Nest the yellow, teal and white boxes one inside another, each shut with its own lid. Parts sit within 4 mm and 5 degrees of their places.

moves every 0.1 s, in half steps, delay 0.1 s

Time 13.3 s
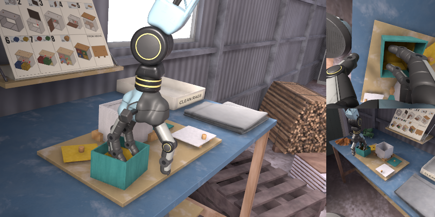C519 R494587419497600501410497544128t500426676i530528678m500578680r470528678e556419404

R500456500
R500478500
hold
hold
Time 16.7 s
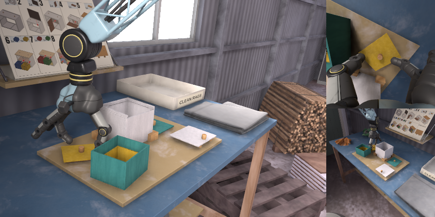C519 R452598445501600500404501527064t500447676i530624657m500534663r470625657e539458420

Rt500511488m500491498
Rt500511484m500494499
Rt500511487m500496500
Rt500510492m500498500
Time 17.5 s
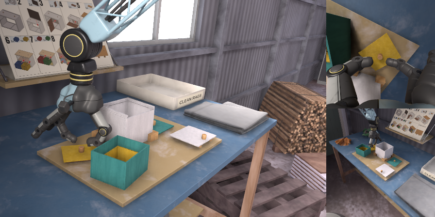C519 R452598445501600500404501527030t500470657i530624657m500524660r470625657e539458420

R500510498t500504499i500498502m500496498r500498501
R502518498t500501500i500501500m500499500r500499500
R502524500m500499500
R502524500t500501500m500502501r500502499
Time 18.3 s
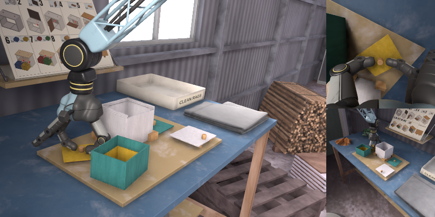C519 R452605445501600500404501527026t500474658i530624658m500523660r470625657e538463420

hold
Rt500503500m500497500
Rt500505500m500496500
hold
Rm500496501
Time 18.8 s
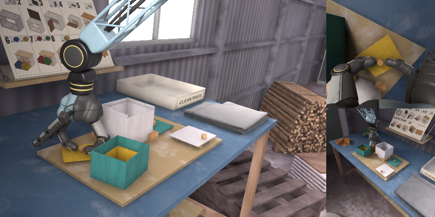C519 R452605445501600500404501527019t500478657i530624658m500520659r470625657e538463420

Rt500503501m500496501
Rm500496501
Rt500503500m500495500
Rt500504500m500499500
Rt500501499i500501499m500497498
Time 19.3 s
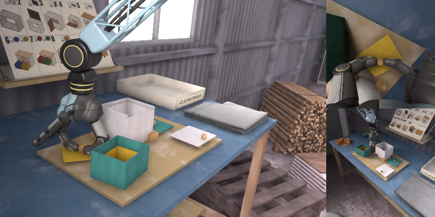C519 R452605445501600500404501527012t500481658i530624658m500516660r470625657e538463420

Rt500506496i500498502m500489494r500496503
Rt500510494i500494505m500481489r500493506
Rt500511494i500491507m500480489r500493506
R500492500t500512494i500490507m500480489r500492506
R502474500i500493505r500492506
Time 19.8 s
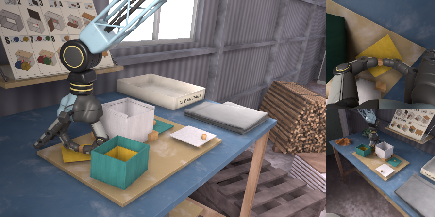C519 R452605445501600500404501527009t500482656i530614666m500514659r470619662e538463420

R502444498r500492506
R507416495502496502500i500501499r500492505
R522402486502486502500r500492505
R536400475500476500500r500492505
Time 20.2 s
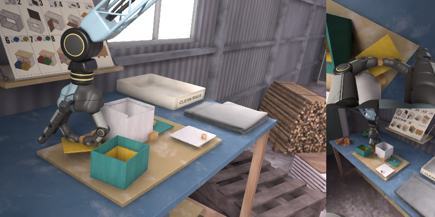C519 R453593444500600501403499525009t500482657i530605672m500514659r470608669e542450418

R555414463500462500500i500504498r500492505
R572436453500450502500
R584460443500444502500
R589480440500442502500
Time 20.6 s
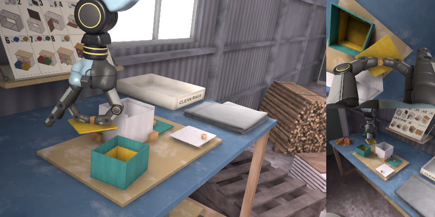C519 R465577436497600501400498496009t500482657i530607671m500514659r470600675e553430418

R582506445500444500500i500499500
R571532450498452500500
R549546466498466500500i500497501r500500499
R526546483498482500500i500495503
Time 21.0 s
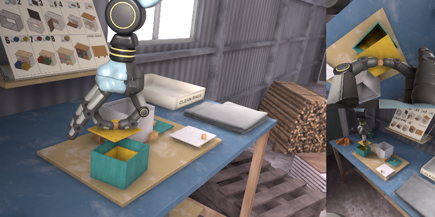C519 R480580425496600499408496461009t500482657i530606671m500514659r470599675e559424419

R508532494i500494503r500499500
R502516500i500494503r500496501
hold
R500498500i500496502
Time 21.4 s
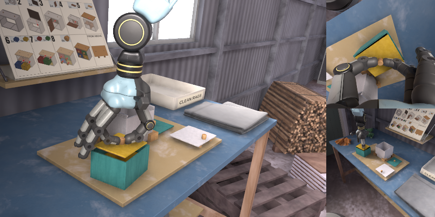C519 R482585424496600499410496456009t500482657i530599674m500514659r470596675e557426420

hold
hold
hold
hold
R500500502500498498500
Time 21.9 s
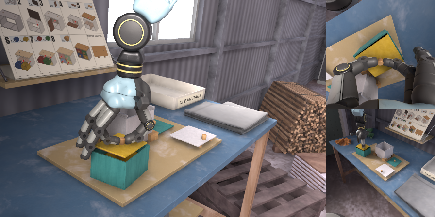C519 R482585424496600499410496457009t500482657i530596676m500514659r470594676e557426420

R500502502501498494500
R500506502501498494500
R500512500
R500518500500500498500
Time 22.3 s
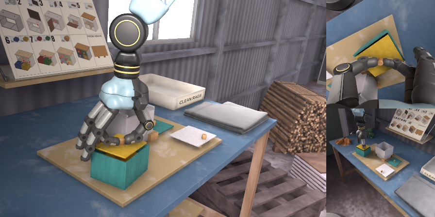C519 R482587424499600499411499455009t500482657i530596676m500514659r470594676e556428420

R500524500
R500528500
R502530500
R502524502
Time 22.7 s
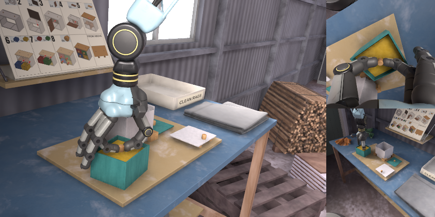C519 R482592424500600499410500455009t500482657i530596676m500514659r470594676e553431420

R500520500
R500510500
hold
hold
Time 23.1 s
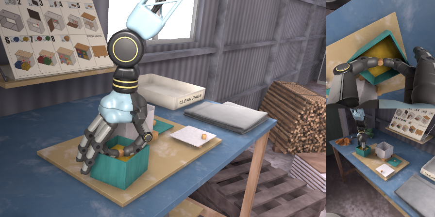C519 R482594424500600499410500455009t500482656i530596676m500514659r470594676e552433420

R500500500
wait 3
Rt500510495i500499500m500483491
Rt500504498m500492497
Rt500499500i500501500m500499500
Ri500501500m500501500
Rt500499500
hold
Rt500498500i500502499m500502500r500502499
Rt500497500m500503500
Rt500497500m500503500
Rt500497500m500503500
hold
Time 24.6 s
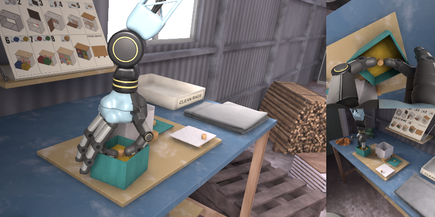C519 R482594424500600499410500456018t500477656i530598675m500519659r470596675e552433420

R500488500t500498500
R500472500
R500450500t500500501i500509495r500510495
R502436500t500501501i500516491m500500501r500515492
R500440502i500520487r500521488
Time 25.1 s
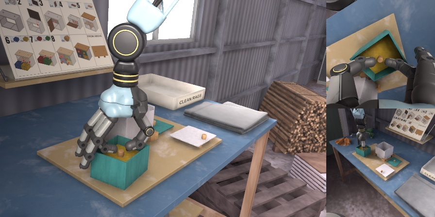C519 R482588424500600499410500456020t500476657i530602673m500520659r470601673e556427419

R502456500t500501501i500516488m500500501r500517488
R500476500i500510492r500513491
Ri500509492r500508494
Ri500508493
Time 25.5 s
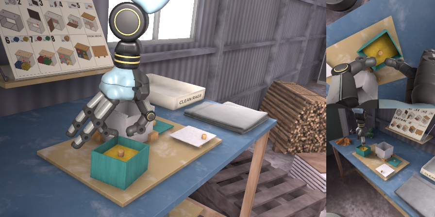C519 R482580425500600499410500456019t500477658i530619662m500520660r470621660e559423419

Ri500505496
Rr500501499
hold
hold
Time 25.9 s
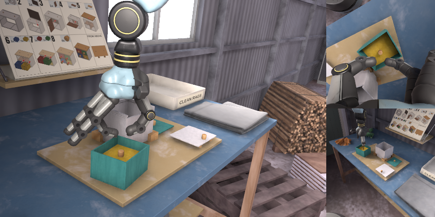C519 R482580424500600499410500456019t500477658i530625657m500520660r470623659e559424419

Rt500493507i500492507m500495502r500497502
Ri500488509m500510504r500489509
Rt500494506i500488509m500511504r500491507
Rt500497504i500488509m500511504r500489508
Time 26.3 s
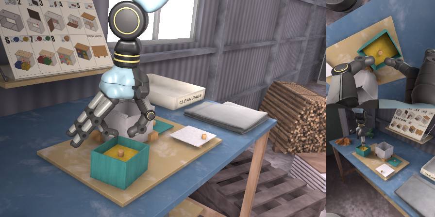C519 R482580424500600499410500456030t500471664i530614665m500525664r470613667e559424419

Ri500487508m500510503r500488508
Ri500487508m500508503r500487508
Ri500487507m500507503r500487507
Ri500487506m500505503r500487507
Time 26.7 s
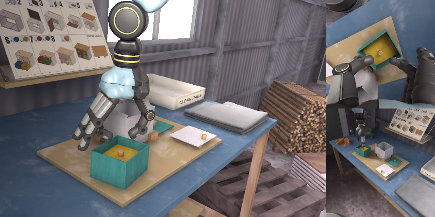C519 R482580424500600499410500456042t500470666i530600674m500536667r470598676e559424419

Rt500500499i500487506m500504502r500487506
Ri500486506m500504502r500486506
Rt500500499i500486505m500504502r500488505
Rt500499501i500486505m500504502r500490503
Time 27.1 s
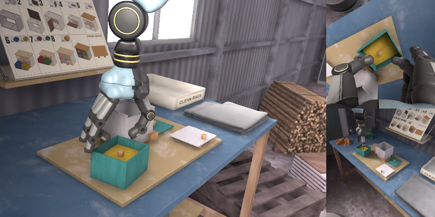C519 R482580425500600499410500456047t500470666i530584681m500540670r470583683e559424419

R502500498t500498503i500486504m500504502r500495502
R507498497500510500500t500497504i500486503m500504502
R515498495500520500500t500496504i500487503m500504502r500497501
R524494493500536500500t500496504i500489502m500504502r500501499
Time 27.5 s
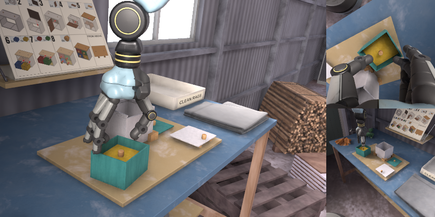C519 R484579424500600499408500462055t500466670i530567686m500545673r470578685e559423418

R531494491500548500500t500495504i500491501m500504502r500503499
R534492487500554500500t500495503i500495500m500504502r500500499
R532492487500556498500t500494503i500496500m500504502r500496501
R530494486500558498500i500496500m500504502r500497501
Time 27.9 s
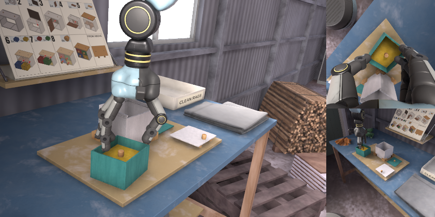C519 R490578422500600500400500497067t500460675i530559687m500550675r470576685e560417411

R526496485500556498500i500496500m500504501r500495501
R521500488500552500500i500496499m500504501r500496501
R519504490500546500500i500497499m500504501r500498500
R512512494500534498500i500497499m500504501r500497500
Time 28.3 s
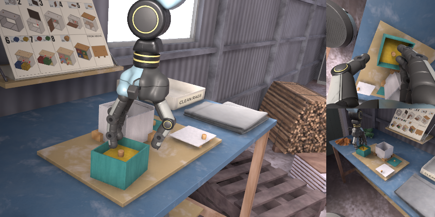C519 R494578419500600500406500534074t500457676i530554686m500555677r470572686e561415404

R507514495500522498500i500495499m500504501
R503512497i500495499m500504501r500495501
Ri500495499m500504501r500495501
R502500500500500500500i500495499m500504501r500495500
